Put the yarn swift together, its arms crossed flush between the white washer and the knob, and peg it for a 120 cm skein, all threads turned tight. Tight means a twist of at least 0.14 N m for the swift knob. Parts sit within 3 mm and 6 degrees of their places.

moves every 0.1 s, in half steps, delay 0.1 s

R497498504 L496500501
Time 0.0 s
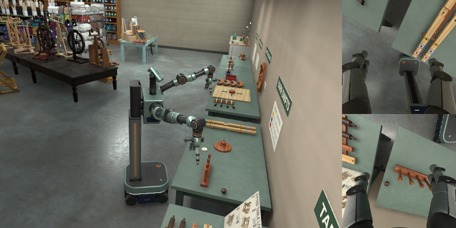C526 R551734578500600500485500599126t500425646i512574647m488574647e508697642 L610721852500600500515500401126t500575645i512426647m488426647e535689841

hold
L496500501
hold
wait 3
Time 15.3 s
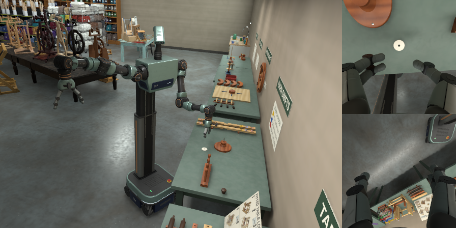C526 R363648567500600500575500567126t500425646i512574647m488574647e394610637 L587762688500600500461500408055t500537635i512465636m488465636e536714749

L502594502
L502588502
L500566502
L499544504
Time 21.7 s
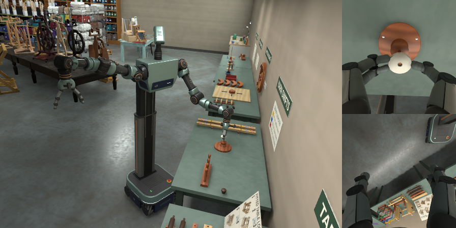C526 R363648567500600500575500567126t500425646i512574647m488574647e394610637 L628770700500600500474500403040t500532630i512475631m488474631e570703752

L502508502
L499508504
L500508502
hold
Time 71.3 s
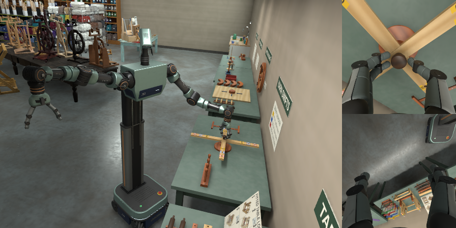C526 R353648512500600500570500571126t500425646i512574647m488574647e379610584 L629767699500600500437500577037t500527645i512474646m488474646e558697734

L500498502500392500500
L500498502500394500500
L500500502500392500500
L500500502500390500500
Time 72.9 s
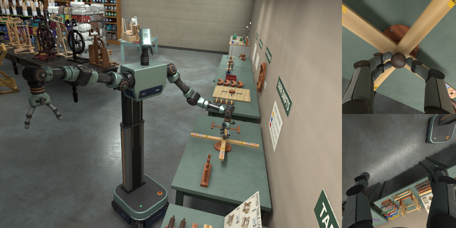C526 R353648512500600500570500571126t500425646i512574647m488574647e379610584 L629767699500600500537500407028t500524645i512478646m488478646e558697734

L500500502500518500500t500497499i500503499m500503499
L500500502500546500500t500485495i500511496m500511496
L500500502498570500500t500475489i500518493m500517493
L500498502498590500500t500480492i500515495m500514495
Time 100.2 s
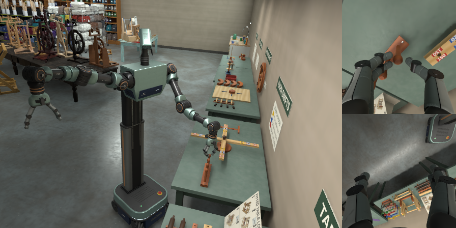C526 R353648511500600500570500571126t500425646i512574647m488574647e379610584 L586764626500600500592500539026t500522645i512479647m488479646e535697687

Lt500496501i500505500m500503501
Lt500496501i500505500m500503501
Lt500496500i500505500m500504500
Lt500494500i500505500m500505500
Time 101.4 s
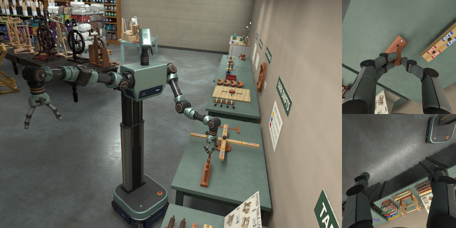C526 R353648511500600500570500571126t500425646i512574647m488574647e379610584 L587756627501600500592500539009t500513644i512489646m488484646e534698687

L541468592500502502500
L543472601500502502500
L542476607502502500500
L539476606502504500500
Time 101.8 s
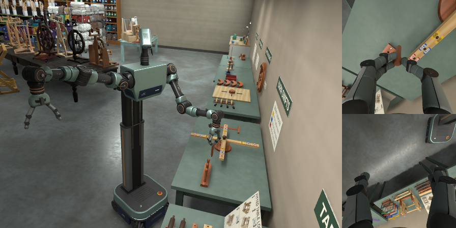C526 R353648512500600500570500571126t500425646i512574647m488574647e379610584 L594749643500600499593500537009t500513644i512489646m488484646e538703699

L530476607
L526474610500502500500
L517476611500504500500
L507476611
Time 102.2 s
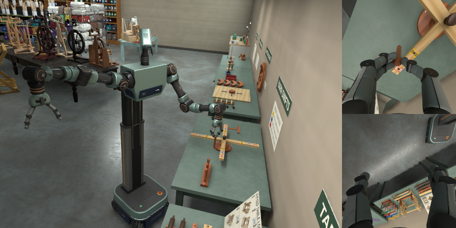C526 R353648512500600500570500571126t500425646i512574647m488574647e379610584 L602744666500600500593500536009t500513644i512489646m488484646e545706718

L491476610500502500500
L474476605500504500500
L451478597
L433482582500502502500
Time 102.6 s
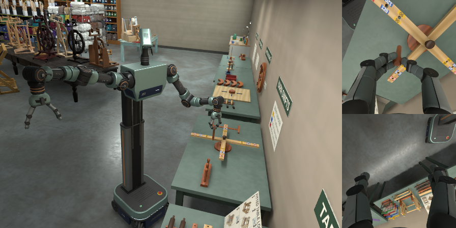C526 R353648512500600500570500571126t500425646i512574647m488574647e379610584 L600739688501600500594499533009t500513644i512489646m488484646e548704744

L421490568500502502500t500473485m500526488
L425502548500502502500
L446514529500502502500
L475522514
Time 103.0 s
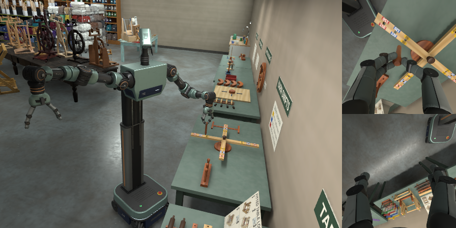C526 R353648512500600500570500571126t500425646i512574647m488574647e379611584 L586737703501600500595499531009t500513644i512489646m488484646e546695770

L495516505
L500506502
hold
hold
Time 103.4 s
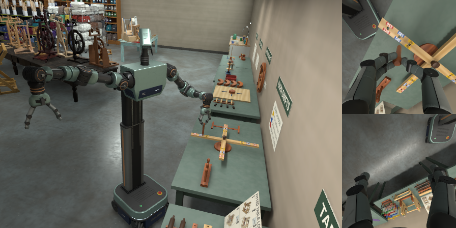C526 R353648512500600500570500571126t500425646i512574647m488574647e379610584 L582740704500600500595500531009t500513644i512489646m488484646e545694773

hold
hold
R499498504
hold
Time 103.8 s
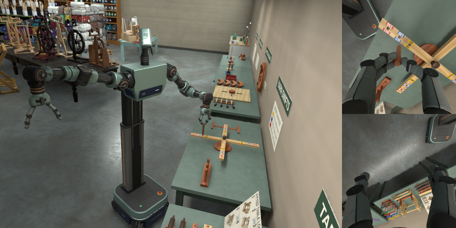C526 R353648512500600500570500571126t500425646i512574647m488574647e379610584 L582740704500600500595500531009t500513644i512489646m488484646e545694773

hold
L498500510
L497502518498500502500
L495504530495500503500
L494506537495500503500
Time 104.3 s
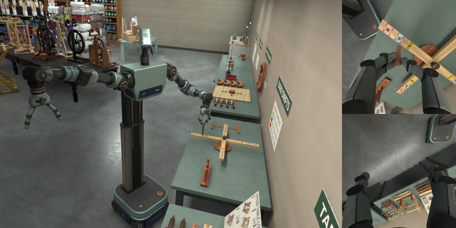C526 R353648512500600500570500571126t500425646i512574647m488574647e379611584 L582741706499600499595501531009t500513644i512489646m488484646e545691776

L492510537495500503500
L493512531495500503500
L495512519
L499512508
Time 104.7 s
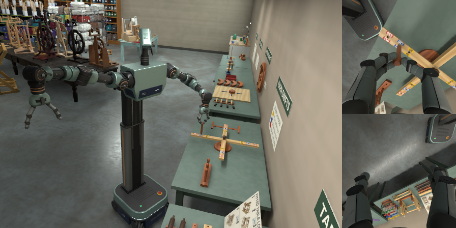C526 R353648512500600500570500571126t500425646i512574647m488574647e379611584 L581743713497600497595504531009t500513644i512489646m488484646e550675786

L500510502
L500508502
L499504504
L499502504
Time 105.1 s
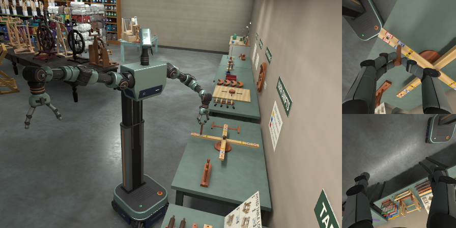C526 R353648512500600500570500571126t500425646i512574647m488574647e379610584 L581745713497600496595504531009t500513644i512489646m488484646e549675787

hold
hold
Lt500474486m500527487
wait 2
L500504502
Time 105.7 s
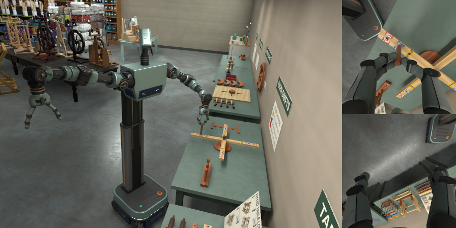C526 R353648512500600500570500571126t500425646i512574647m488574647e379611584 L581746713497600496595504531009t500513645i512489646m488484646e549676787

L500508502
L499512504
L499510504t500480490i500517493m500520491
Lt500493497i500506498m500507498
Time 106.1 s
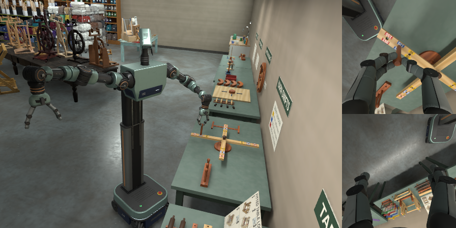C526 R353648512500600500570500571126t500425646i512574647m488574647e379611584 L581748713497600496595504531009t500513645i512489646m488484646e548678786

Lt500501500i500499500m500499500
Lt500502500i500498500m500498500
Lt500502500i500497500m500497500
Lt500503500i500496500m500496500
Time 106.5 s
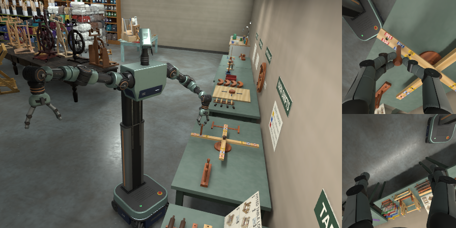C526 R353648512500600500570500571126t500425646i512574647m488574647e379611584 L581748713497600496595504531015t500516645i512486646m488482647e547679786

Lt500511500i500488500m500490500
Lt500510500m500492500
Lt500507500m500496500
hold
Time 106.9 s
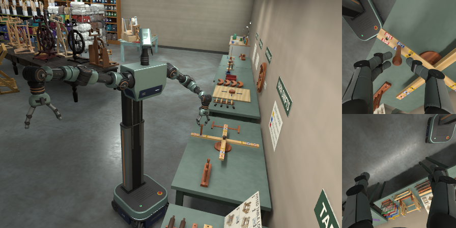C526 R353648512500600500570500571126t500425646i512574647m488574647e379611584 L581748713497600496595504531033t500525645i512476646m488474647e547679786

Lm500501500
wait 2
L500488502
L500474502
L500456502502500498500
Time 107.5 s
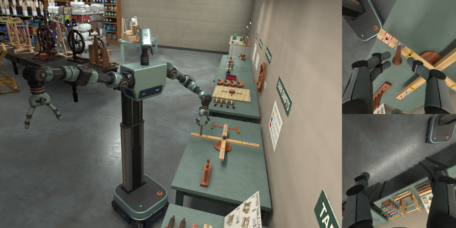C526 R353648512500600500570500571126t500425646i512574647m488574647e379611584 L581747713497600496595504531035t500527645i512474646m488474647e548678786

L498446502505500497500
L498452502505500497500
L498466502505500497500
L500482502
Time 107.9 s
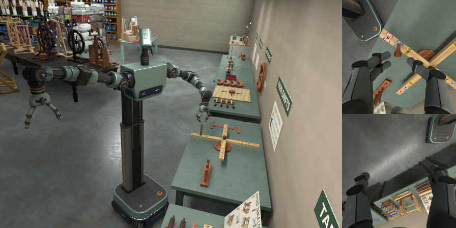C526 R353648512500600500570500571126t500425646i512574647m488574647e379610584 L580737713499600499595501531035t500527645i512474646m488474647e555666788

hold
hold
hold
L499500504 B501496499
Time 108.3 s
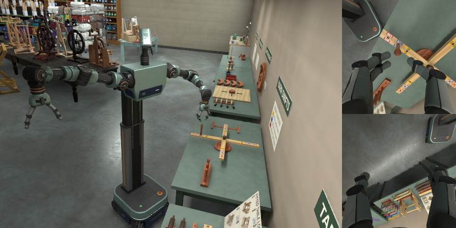C526 R353648512500600500570500571126t500425646i512574647m488574647e379611584 L580735713500600500595500531035t500527645i512474646m488474647e556664787

B505486498
B509476497
B510474497
B507482498
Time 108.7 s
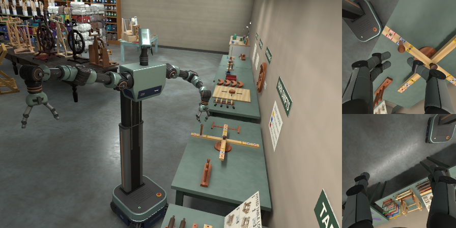C526 R350646508500600499570501571126t500425646i512574647m488574647e376610580 L578736707500600500595501530035t500527645i512474646m488474647e554664782

hold
hold
hold
hold
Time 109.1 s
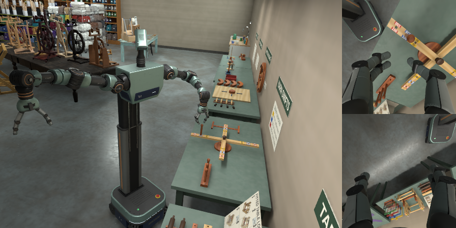C526 R346648502500600501571499571126t500425646i512574647m488574647e373610575 L576735701500600501595500530035t500527645i512474646m488474647e552663777

hold
hold
hold
hold
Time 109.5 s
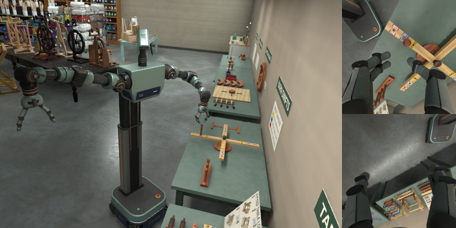C526 R348647504500600500571500571126t500425646i512574647m488574647e374610576 L577736703500600500595500530035t500527645i512474646m488474647e552664778

hold
hold
L506506499
L509510483500498500500
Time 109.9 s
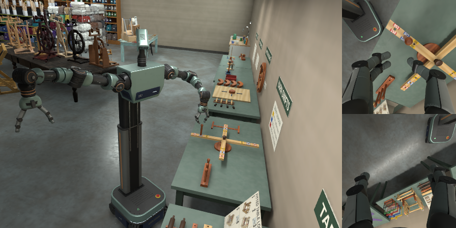C526 R347648504500600500571500571126t500425646i512574647m488574647e374610575 L577735703500600500595500530035t500527645i512474646m488474647e552664777

L508518463
R498502498 L510522453500496498500
L511526445500496498500
L515530438500494500500
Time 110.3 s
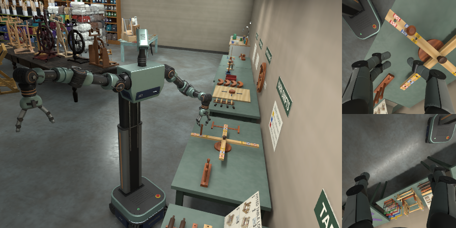C526 R347648503500600500571500571126t500425646i512574647m488574647e374611575 L579740694500600500595500532035t500527645i512474646m488475647e543690767

L517534426500494500500
L519534416500494498500
L516534405500494498500
L513532401500494500500
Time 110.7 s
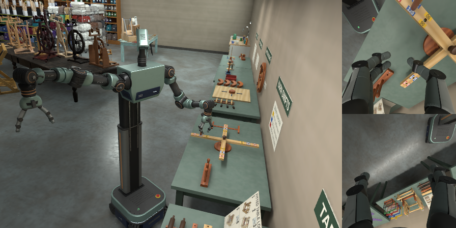C526 R347648503500600500571500571126t500425646i512574647m488574647e374611575 L582747677500600500593500536035t500527645i512474646m488475647e534709740

L511528400500492500500
L511522398498492498500
L509518398498492498500
L505512399498494498500
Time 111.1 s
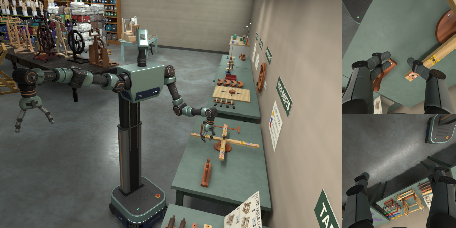C526 R347648503500600500571500571126t500425646i512574647m488574647e374611575 L585753655499600500591501541035t500527645i512474646m488475647e530712712

L502506395498494498500
L498498396498492498500
L494492395498492500500
L491488401500494500500
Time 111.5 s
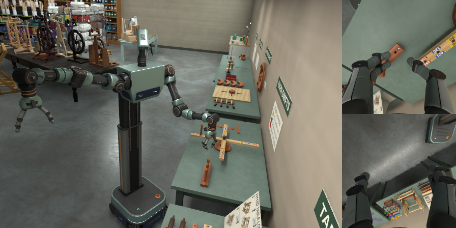C526 R347648503500600500571500571126t500425646i512574647m488574647e374610575 L584754630500600500589500546035t500527645i512474646m488475647e530704687

L488486405500494500500
L489494423498494500500
L492508450
L496514477498498500500
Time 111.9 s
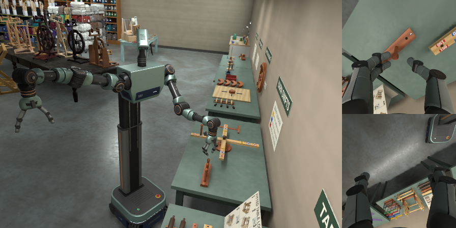C526 R347648503500600500571500571126t500425646i512574647m488574647e374610576 L582753614500600500587500549035t500527645i512474646m488475647e531696676

L499510494
L500506502
hold
L499500504
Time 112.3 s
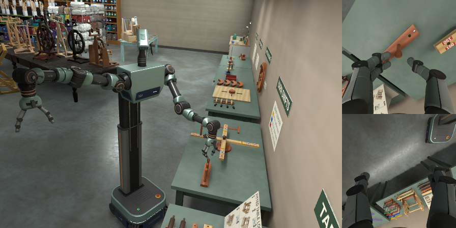C526 R347648503500600500571500571126t500425646i512574647m488574647e374610576 L582755612500600500587500550035t500527645i512474646m488475647e532694674

hold
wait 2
L501510504
L504522503
L502528502
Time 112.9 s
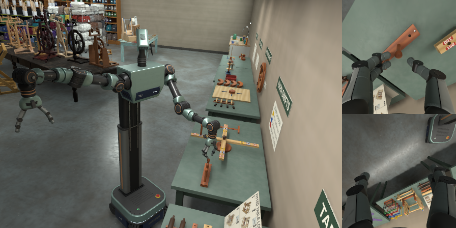C526 R347648503500600500571500571126t500425646i512574647m488574647e374610576 L582756612500600500587500550035t500527645i512474646m488475647e532694674

L502528502t500496500i500503500m500504500
L499528504i500504500m500505500
L499522504t500496500m500505500
L497512504t500496501i500504501m500505500
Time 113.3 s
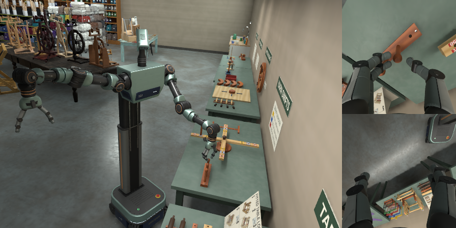C526 R347648503500600500571500571126t500425646i512574647m488574647e374610576 L582763611500600500587500550030t500524645i512476646m488477647e533693673

L500502502t500496501i500504501m500505500
Lt500495500i500504500m500505500
Lt500494500i500506500m500505500
Lt500494500i500506500m500505500
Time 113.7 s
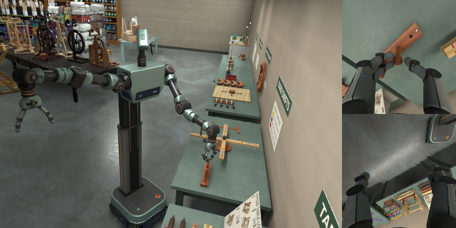C526 R347648503500600500571500571126t500425646i512574647m488574647e374610576 L582764611500600500587500550020t500519646i512481647m488483647e533692673

Lt500497500i500505500m500502500
Lt500500499m500500499
Lt500487494i500509496m500510496
L499496504t500476488i500516492m500518492
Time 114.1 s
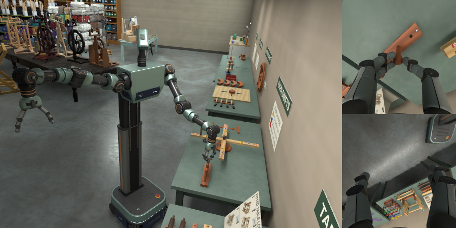C526 R347648503500600500571500571126t500425646i512574647m488574647e374610576 L582764611500600500587500550015t500517646i512485647m488484647e533692673

L499486504i500516493m500518493
L499470504m500518493
L501446506
L504428513
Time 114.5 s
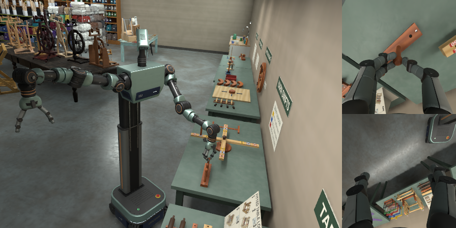C526 R347648503500600500571500571126t500425646i512574647m488574647e374610576 L582762611500600499587500550010t500514645i512487646m488485646e533693674

L513420531500498500500m500519492
L523424553500496500500t500476488i500517493m500521491
L536438575500496500500t500473485i500520491m500523489
L545454591500494500500t500471483i500522490m500525488
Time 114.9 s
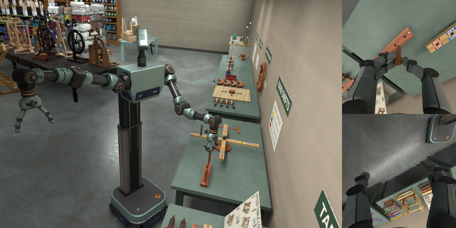C526 R347648503500600500571500571126t500425646i512574647m488574647e374610576 L585746617500600499586500551010t500514645i512487646m488486646e532696677

L548470600502494500500
L547478602502494500500t500474485i500520491m500524489
L547484602500494500500t500479490i500515494m500519492
L549484604500494500500t500480490
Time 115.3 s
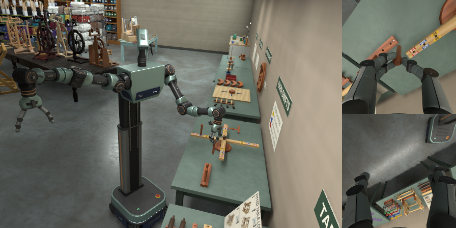C526 R347648503500600500571500571126t500425646i512574647m488574647e374610576 L595739636500600500584500554010t500513645i512487646m488485646e539701690

L549484602500494502500
L551484604500494502500
L549486602500496500500
L549488604500496500500
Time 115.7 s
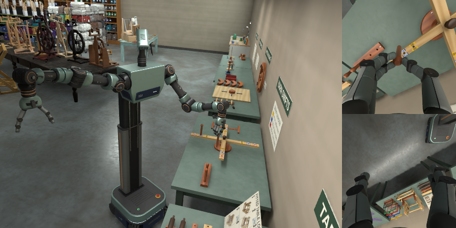C526 R347648503500600500571500571126t500425646i512574647m488574647e374611575 L605736657500600499582501558010t500513645i512487646m488485646e548701708

L547488602500494500500
L549488604500494500500
L549488604500494500500
L549490604500494500500
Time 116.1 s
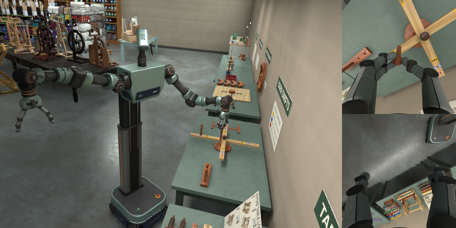C526 R347648503500600500571500571126t500425646i512574647m488574647e374611575 L616733678500600499579500561010t500513645i512487646m488485646e555696726

L549492604500494500500
L547494602500494500500
L547494602500494498500
L547496602500494498500
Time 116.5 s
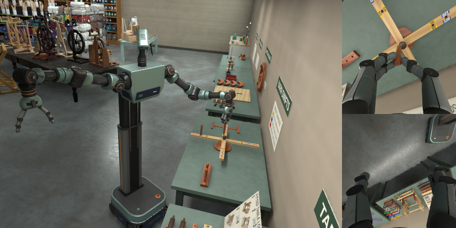C526 R347648503500600500571500571126t500425646i512574647m488574647e374611575 L627732700500600499577501564010t500513645i512487646m488485646e560687742

L549498604500494500500
L549500602500494500500
L547506602
L548512600502496498500t500478490i500516493m500521491
